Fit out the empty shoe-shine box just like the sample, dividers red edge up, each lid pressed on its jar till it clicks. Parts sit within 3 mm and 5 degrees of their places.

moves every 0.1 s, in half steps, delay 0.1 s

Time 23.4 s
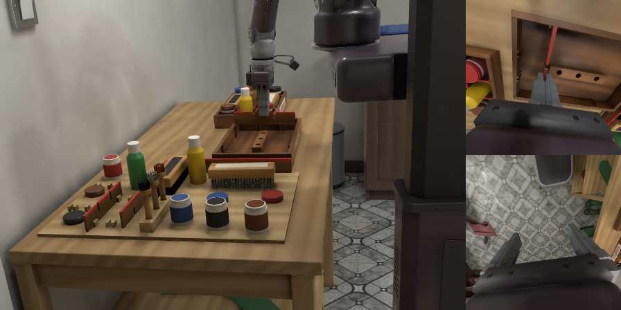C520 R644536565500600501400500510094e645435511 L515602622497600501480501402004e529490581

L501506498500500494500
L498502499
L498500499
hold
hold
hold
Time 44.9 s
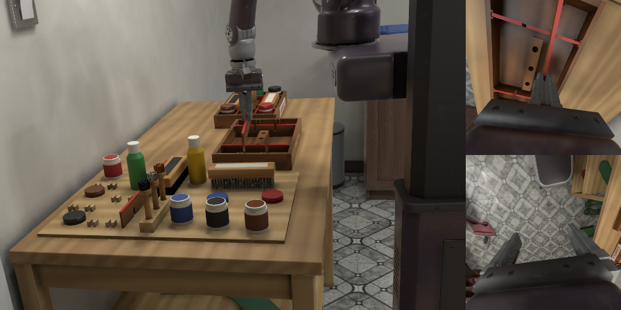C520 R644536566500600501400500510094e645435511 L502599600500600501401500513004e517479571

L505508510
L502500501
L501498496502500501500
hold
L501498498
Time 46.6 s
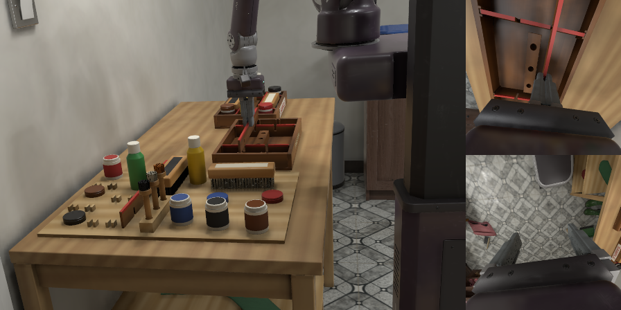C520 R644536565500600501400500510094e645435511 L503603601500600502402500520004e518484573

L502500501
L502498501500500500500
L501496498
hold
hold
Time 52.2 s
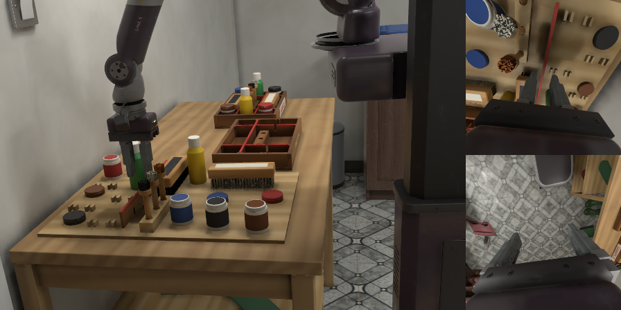C520 R644535565500600501400500510094e645435511 L441603520500600500402500520028e479487516

L503546500
L500532500
L501516498
L503504500
hold
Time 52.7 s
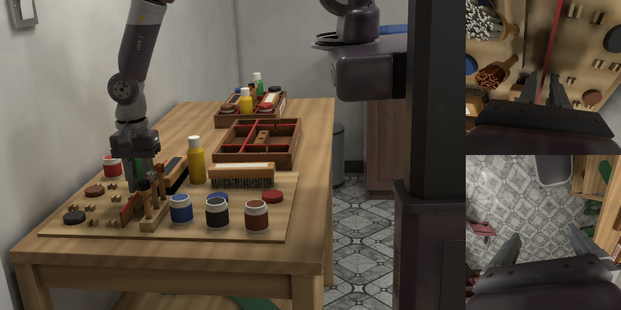C520 R644535565500600501400500510094e645435511 L441612520500600501402499520028e477495516

hold
L503498500500502500472
hold
L501498498500500500500
hold
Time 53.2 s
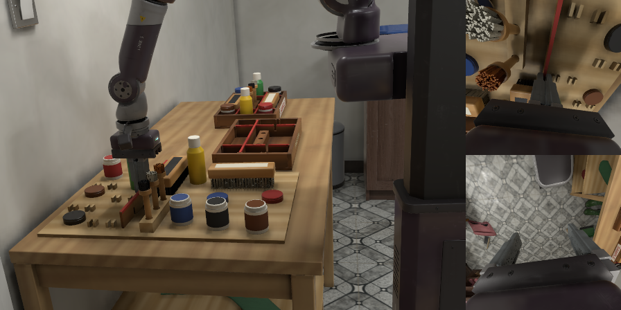C520 R644535565500600501400500510094e645435511 L441612520500600501402499521004e477495516

hold
L502498501
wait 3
L503464500
L504430501
L509406508
L520400517
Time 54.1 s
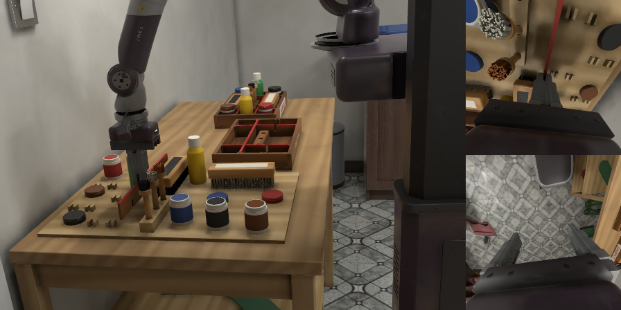C520 R644535565500600501400500510094e645435511 L441605520499600501402499520004e478489516

L535404533
L549416550
L564434563
L573452571498500499500
L578470575
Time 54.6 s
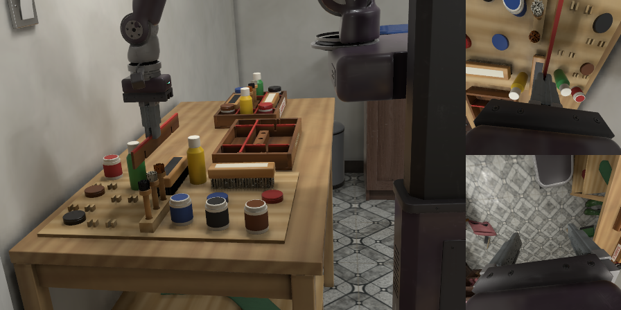C520 R644535565500600501400500510094e645435511 L451583530499600500402499520004e490468522

L581482578501500498500
L580490579
L581496580
L581504580
L581514578
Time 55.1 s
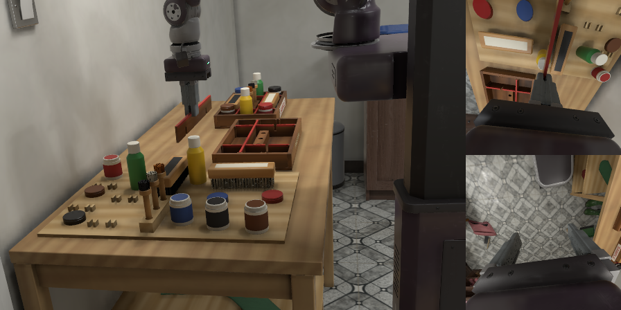C520 R644535565500600501400500510094e645435511 L472579550499600500402499520004e502460535

L581524575
L579530576503500500500
Re500502500 L578534575e528520569
L578534575
L578534575
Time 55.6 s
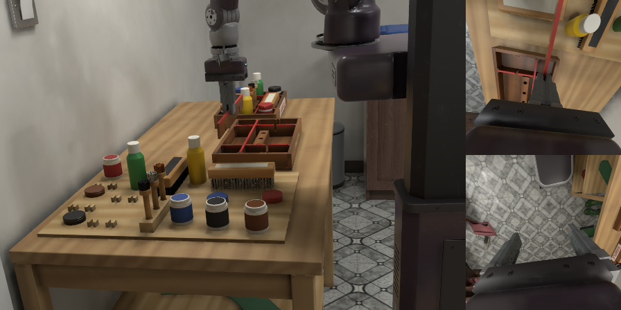C520 R644536565500600501400500510094e645435511 L493586570498600500402498520004e511464552

L576534574503500497500
L575536570
L569538564
L550538549
L534534532
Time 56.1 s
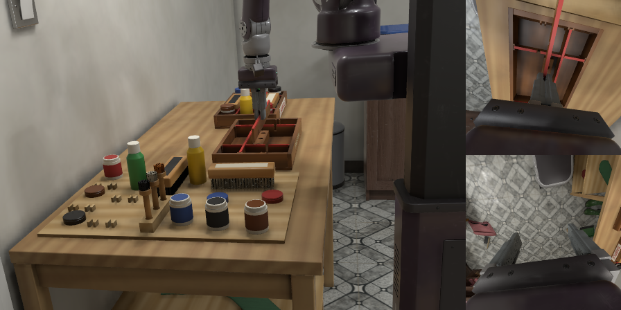C520 R644536565500600501400500510094e645435511 L512596588499600500402499520004e523473568

L517520514
hold
hold
hold
hold
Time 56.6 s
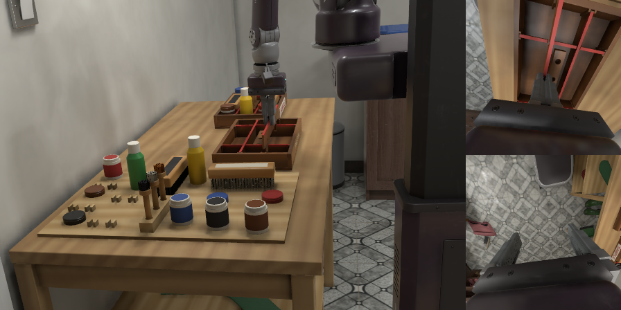C520 R644536565500600501400500510094e645435511 L517601593500600501402500520004e525477572

hold
hold
hold
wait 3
L501498496
hold
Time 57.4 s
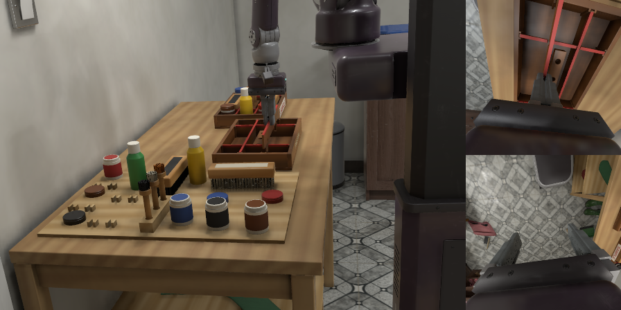C520 R644536565500600501400500510094e645435511 L517601593500600501402500520004e525477572

hold
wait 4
L500502500503500500500
L500506500
L501508496
L501508493
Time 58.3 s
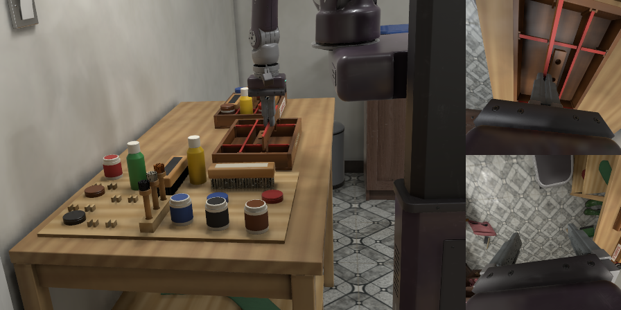C520 R644536565500600501400500510094e645435511 L517601593500600502402500520004e525478572

L500508494499500502500
L500506497
L501502498497500500500
L503500500
hold
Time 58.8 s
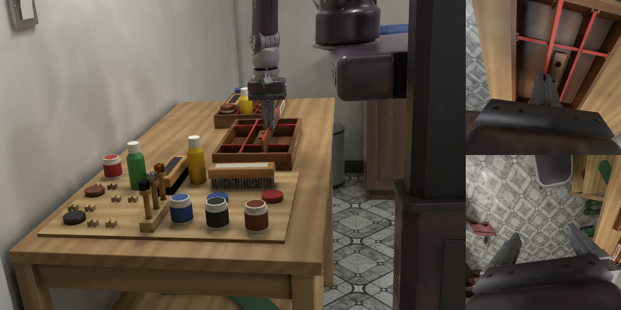C520 R644536565500600501400500510094e645435511 L517604592500600501402500520004e524480573

hold
hold
L500518497
L500538497
L500538500
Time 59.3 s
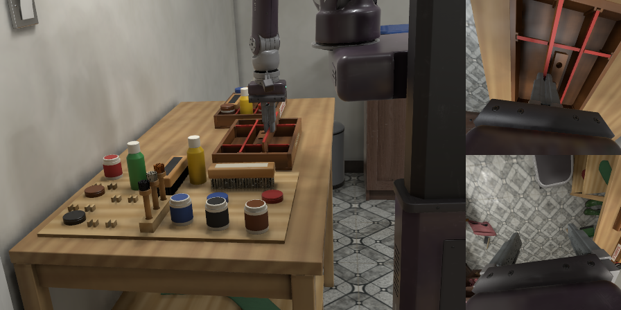C520 R644536565500600501400500510094e645435511 L517607592500600500402500520004e524482574

L500526500
L501512498
L503502497502500501510
hold
hold
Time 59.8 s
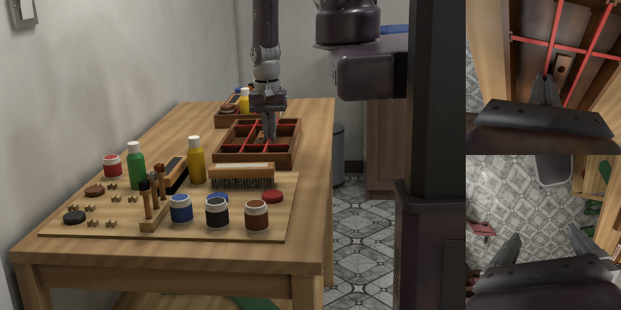C520 R644536565500600501400500510094e645435511 L517612592500600501402499520006e524487576

hold
L500498497
hold
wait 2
L499474492500494500540
L494452482500486500540
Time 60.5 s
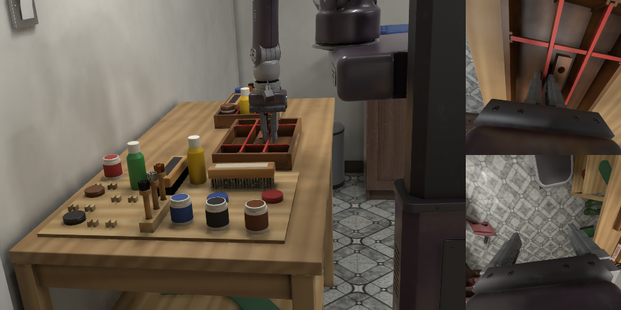C520 R644536565500600501400500510094e645435511 L517612592499600501402499520014e524487576

L492454467500476500531
L488470455500470500500
L486482451500464500500
L485488453500462500500
L486492451498462499500
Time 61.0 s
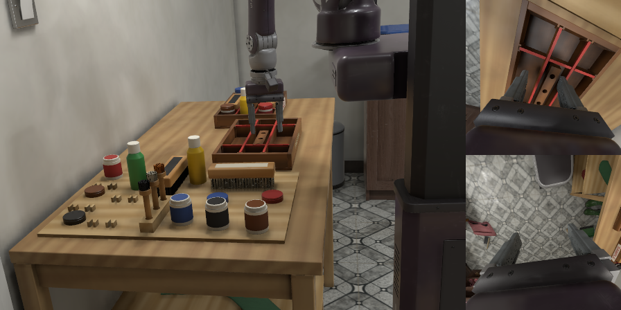C520 R644536565500600501400500510094e645435511 L514603584499600501400499497060e521478569

L485494450498464499500
L485494450500464500500
L488494450500464500500
L488494450500462500500
Re500502500 L486496451500462500500e471494478
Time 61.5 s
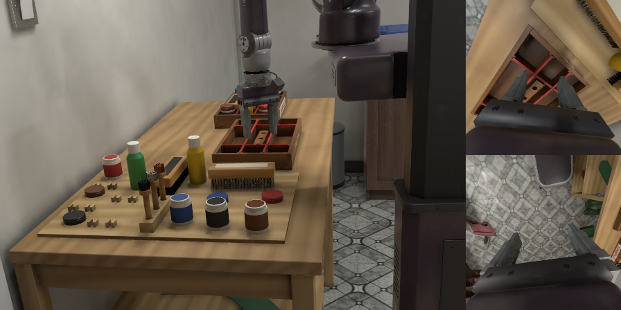C520 R644536565500600501400500510094e645435511 L509602571499600501407500464060e515476563

L486496451500464500500e470496477
L488496450500464500500e470496474
Re499498502 L486496451500464500500e468496473
Re500500500 L486494451498464499500e469496471
L486494451498462499500
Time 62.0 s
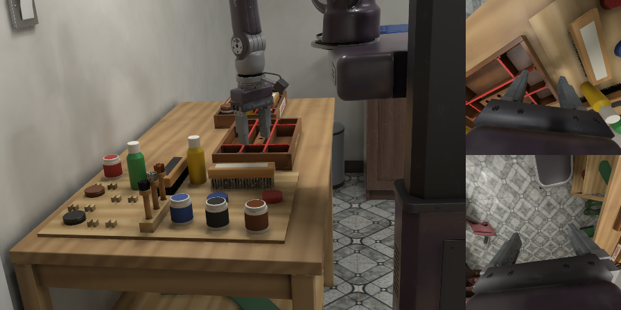C520 R644536565500600501400500510094e645435511 L505601559499600501425500434060e507474556

L486494451500462500500
L488494453499464502500
L488494453499464502500
L486494451500464500500
L486494451498462499500
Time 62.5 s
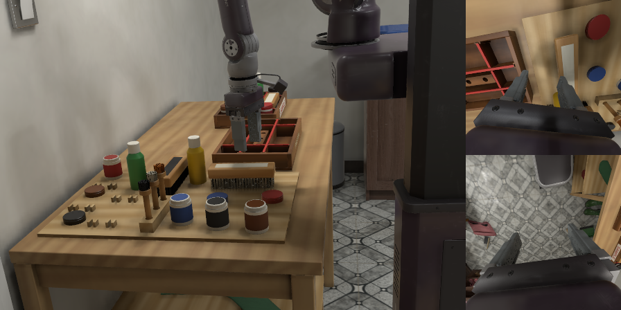C520 R644536565500600501400500510094e645435511 L500600546500600501451500413060e500473546

L487496454497464500500
L488496458499468502500
L492496467500474500500
L494496476500480500500
L498496487
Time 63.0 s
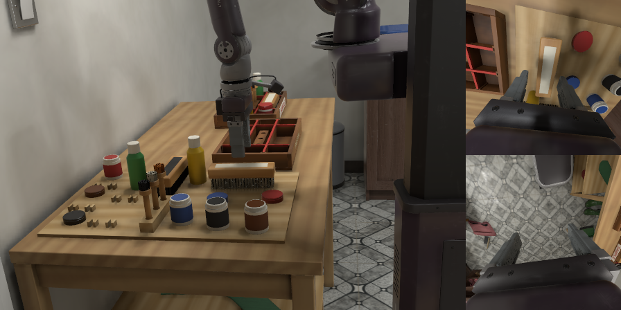C520 R644535565500600501400500510094e645435511 L496599534500600501480501402060e495472534

hold
hold
hold
hold
hold
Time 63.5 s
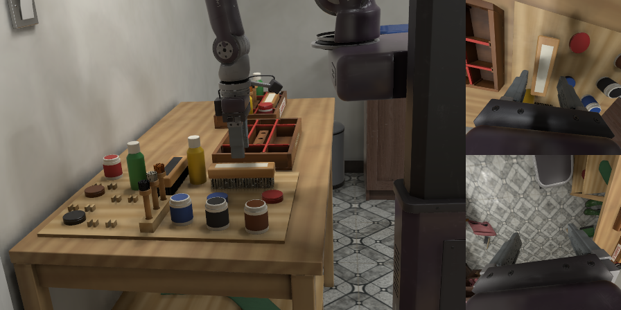C520 R644535565500600501400500510094e645435511 L496599533500600501484501401060e494472533

L502500501
hold
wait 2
L502526501499498502500
L500550503
L500552503
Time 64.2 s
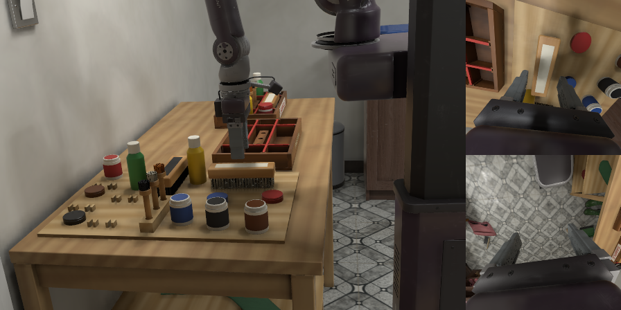C520 R644535565500600501400500510094e645435511 L496601533500600500485500401060e494474534

L502536501
L500518500
hold
hold
hold
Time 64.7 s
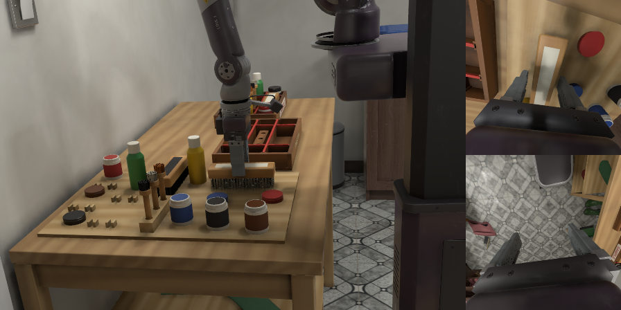C520 R644535565500600501400500510094e645435511 L495610534499600500485500401060e490483536

L503498500502500501460
L503498500502500501460
L501498498500500500460
L501498498500500500490
L501498498500500500490
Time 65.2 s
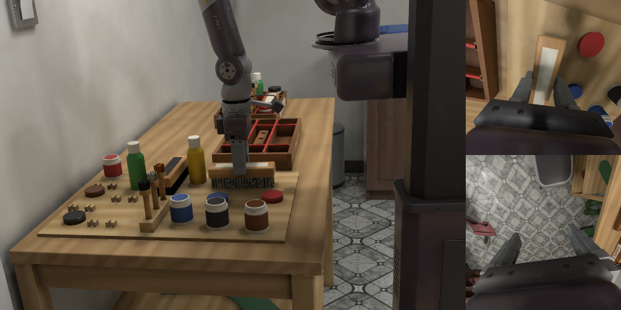C520 R644535565500600501400500510094e645435511 L496610534499600500485500401043e490483536

L503498500500500500490
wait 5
L503470505500504500500
L507444514500512500500
L515442529500522500500
L521452540500530500500
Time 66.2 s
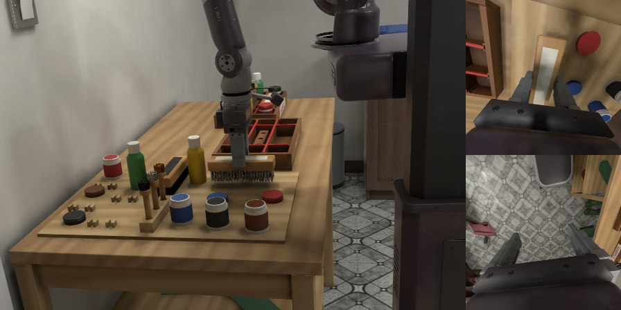C520 R644535565500600501400500510094e645435511 L496604535499600500481500402043e493477536

L525464548500536500500
L522474551500538500500
L522482551500538500500
L524486549501538498500
L525490551501538498500
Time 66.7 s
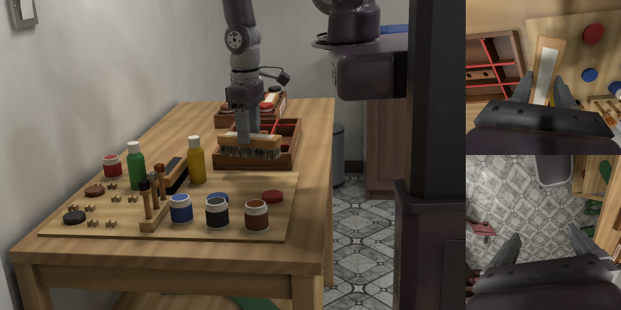C520 R644536565500600501400500510094e645435511 L502596548498600500452499412043e504469546

L522494551501538498500
L522496551500538500500
L524496549500538500500
L524498549500538500500
L524498549500538500500
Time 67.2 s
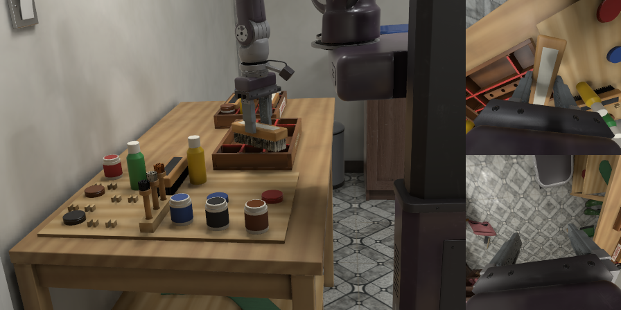C520 R644536565500600501400500510094e645435511 L509594561499600500425500434043e513468556

L522498551502538501500
L524498549500538500500
L525498551500538500500
L525498551500538500500
L524498549500538500500
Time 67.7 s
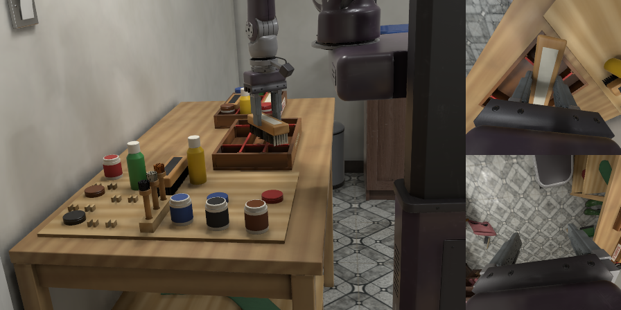C520 R644536565500600501400500510094e645435511 L514594573500600500408500461043e522469563

L524498549500538500500
L522498551501538498500
L524500549501536498500
L522504548501536498500
L520508544500534500500
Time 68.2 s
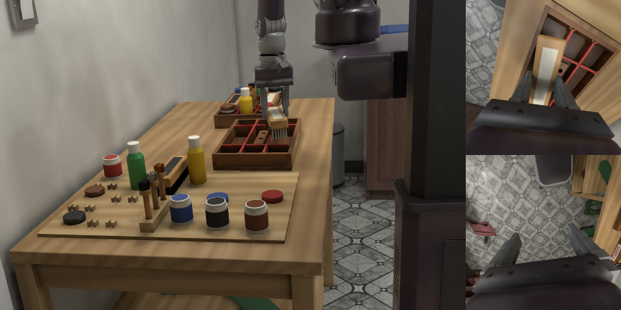C520 R644536565500600501400500510094e645435511 L521595589500600500400500498043e529471569

L517510536500526500500
L513512525503518500500
L506508511503510500500
hold
hold
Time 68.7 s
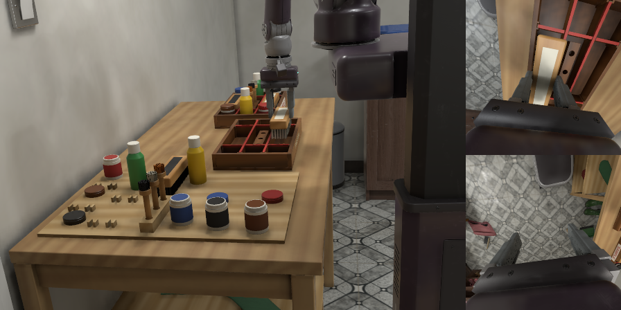C520 R644536566500600501400500510094e645435510 L525598597500600500402500520043e532475574

hold
hold
hold
hold
hold
hold
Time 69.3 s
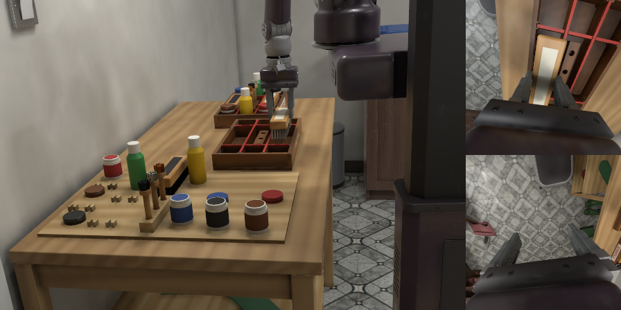C520 R644536565500600501400500510094e645435511 L525598597500600500402500520043e532475574

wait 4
L501496496
hold
hold
L501498498
hold
hold
L503520500
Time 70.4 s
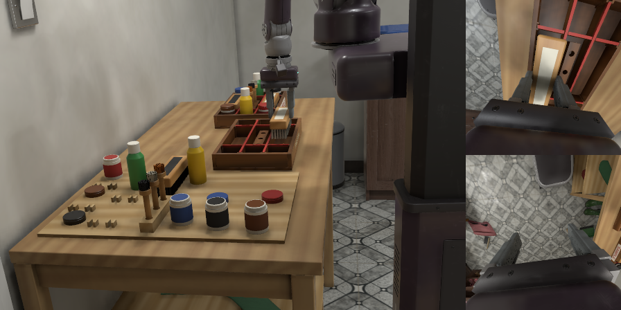C520 R644536565500600501400500510094e645435511 L525598597500600500402500520043e532475574

L503542500503500500500
L502546501
L500536500
L501526498
L503516497
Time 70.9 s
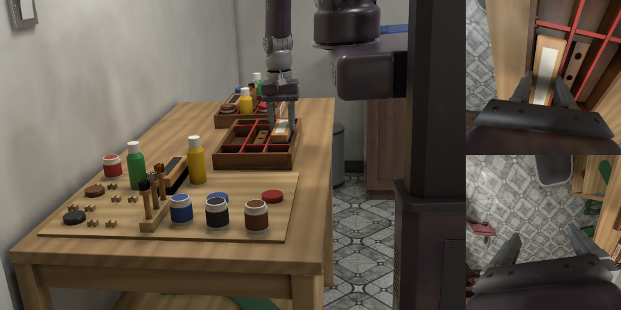C520 R644536566500600501400500510094e645435511 L526607597500600501402500520043e531483577

L501506498
L501502498500500500512
hold
hold
hold
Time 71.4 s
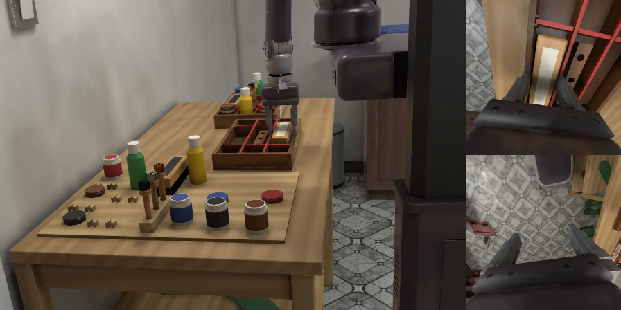C520 R644536565500600501400500510094e645435511 L526610597500600501402500520055e531485578

hold
hold
L498474490500500500505
L492452482
L482454463502498501500
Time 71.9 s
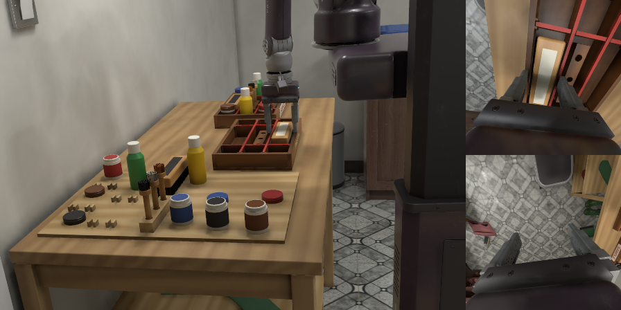C520 R644536566500600501400500510094e645435510 L525606596500600501402500520060e531484577

L473470442
L464484422500496500500
L456494407498494499500
L453502401
L451506400499496502500
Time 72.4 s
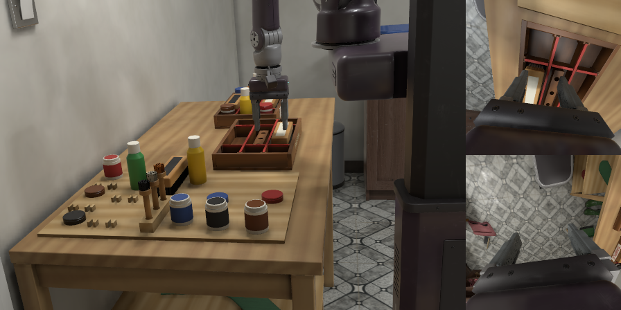C520 R644536565500600501400500510094e645435511 L517601581500600501401499517060e523475568

L454508400500494500500
L454510400500494500500
L454512400499494502500
L453510401499494502500
L454510403
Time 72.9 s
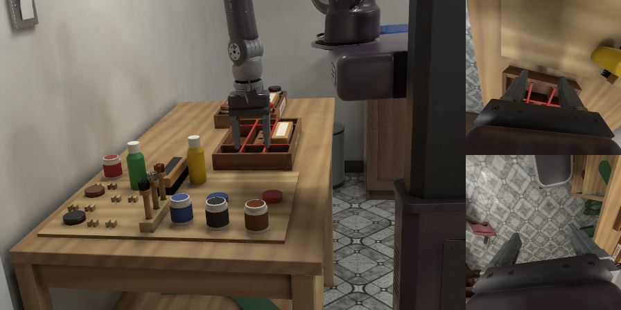C520 R644536565500600501400500510094e645435511 L503603555500600501401499512060e505477553

L454512403499496502500
L453512401497494500500
L454512403497494500500
L456510407499494502500
L457510412499496502500
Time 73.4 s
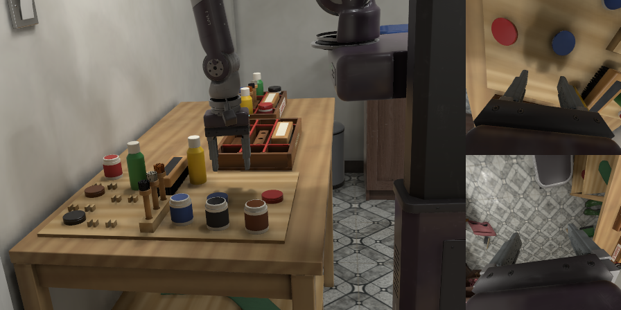C520 R644535565500600501400500510094e645435511 L489607527500600501400500508060e489480529

L465508430497496500500
L475506452
L487502475499498502500
hold
hold
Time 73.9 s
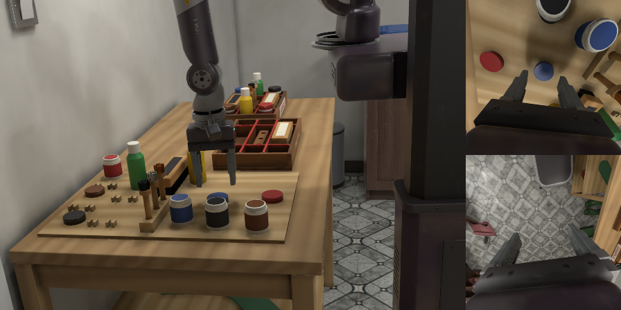C520 R644535565500600501400500510094e645435511 L482609513500600501400500505060e485482513

hold
hold
hold
L502498501
hold
L502498501
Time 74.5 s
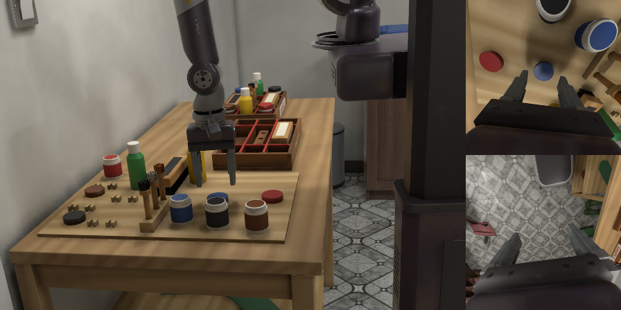C520 R644535565500600501400500510094e645435511 L482609513500600500400500505060e485482513

hold
hold
L501522498
L503542497500500503500
L503544497
L500530500
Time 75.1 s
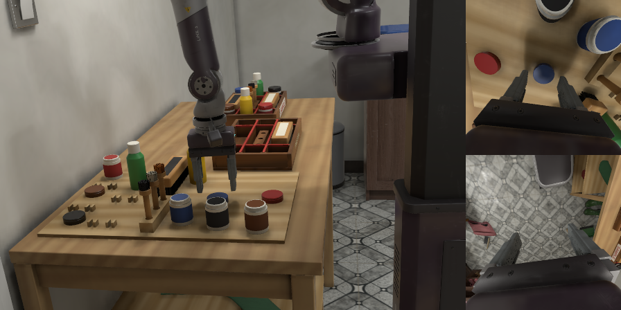C520 R644535565500600501400500510094e645435511 L482614513500600500400500505060e483487513

L502516501
L503504500
hold
hold
L500498500500500500460
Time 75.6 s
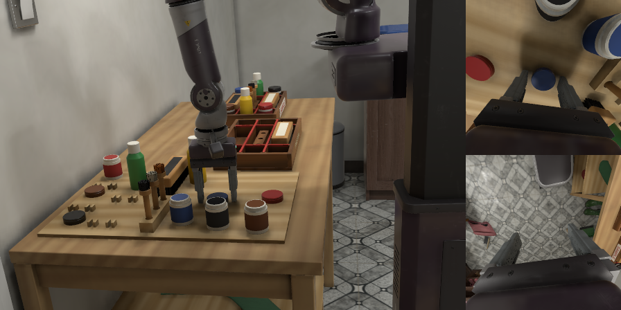C520 R644535565500600501400500510094e645435511 L482618513499600500400499505060e482491513

L500498500500500500460
L503498500500500500460
L503498500500500500490
L503498500500500500490
L503498500500500500490
hold
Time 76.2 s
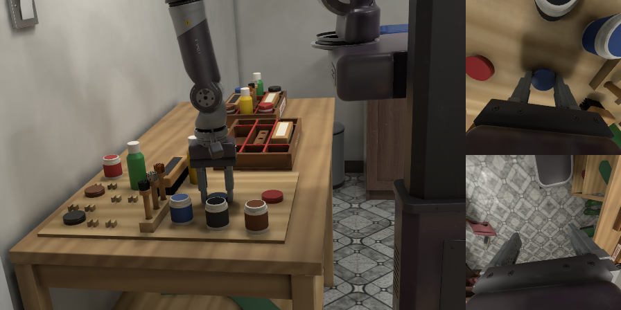C520 R644535565500600501400500510094e645435511 L482618513499600500400499505045e482491513

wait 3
L494468492502498501500
L484436481502494501500
L473422461500486500500
L459426443498480499500
L447442430498478499500e516456451
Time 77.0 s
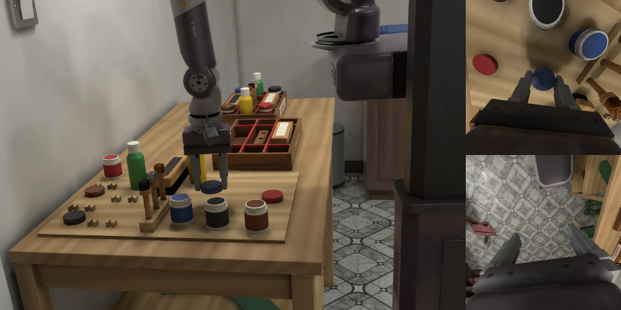C520 R644536565500600501400500510094e645435511 L478608509498600501400498500045e485481508

Re501502498 L441462428500476497500e517480449
L450478438501478498500
L467488453498484499500
L484496476
hold
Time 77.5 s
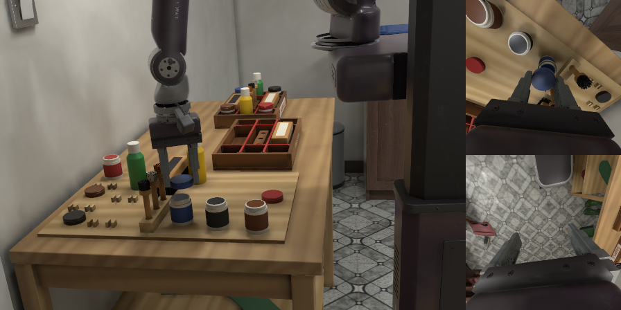C520 R644535565500600501400500510094e645435510 L466599494500600501402500482045e487475497

hold
hold
hold
hold
hold
L502516501
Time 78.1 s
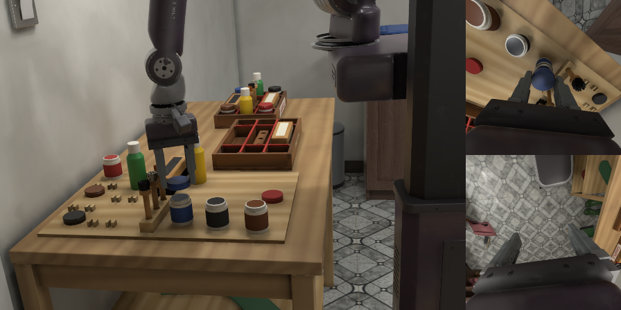C520 R644535565500600501400500510094e645435510 L465599492500600500402500481045e487476497

L502532501
L500530500
L502520501
L503514500
L503514500
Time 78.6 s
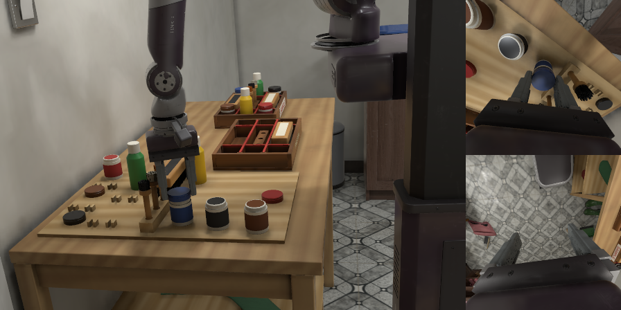C520 R644535565500600501400500509094e645435510 L464605492500600500402500481045e484481496

L503514500
L502514501
hold
hold
hold
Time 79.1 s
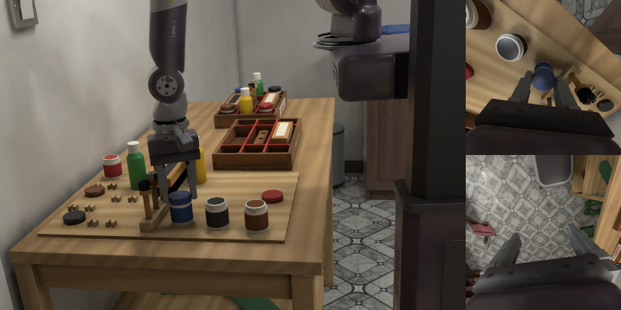C520 R644536565500600501400500510094e645435511 L464607492500600500402500481045e484483496

L505484507
L507454517
L509432539
L517428563
L524432579
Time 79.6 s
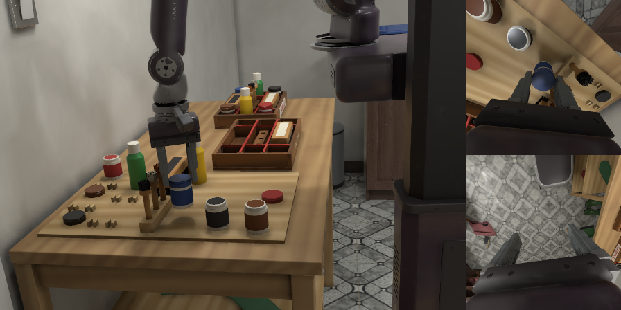C520 R643535565500600501400500510094e645435510 L465599496500600500402500480045e487475499

L524438589
L524442592
L524444592501502498500
L525444593
L524444595
